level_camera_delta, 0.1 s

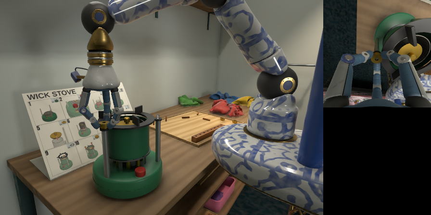R -149 172 498, 0 100 -1, 83 1 56, 21, tips 0 -19 146, 14 9 146, -17 9 146. Base. Camera 394, 0 25 97, 100 -1 0

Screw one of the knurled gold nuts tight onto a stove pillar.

R500500499500498500485t500506498i494496497m509493496 B500500500
